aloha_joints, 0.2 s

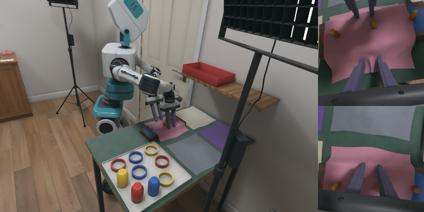R joints 104 61 -124 126 -110 78 129, 384 -321 46, 13 -23 -97, -88 -48 0, 31. L joints 59 0 -94 106 35 -72 47, 316 -196 18, 26 -48 -84, -88 -48 0, 33. Torso joints 335. Base. Camera 153 -1280 723, 13 87 -48, 99 -10 8
[1.022, -0.002, -1.634, 1.851, 0.613, -1.253, 0.819, 0.26, 1.808, 1.064, -2.159, 2.193, -1.922, 1.357, 2.258, 0.24, 0.335, 0.000, 0.000, 0.000]

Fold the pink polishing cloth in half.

[1.019, 0.000, -1.638, 1.845, 0.607, -1.245, 0.818, 0.19, 1.802, 1.060, -2.162, 2.185, -1.926, 1.350, 2.257, 0.17, 0.334, 0.000, 0.000, 0.000]
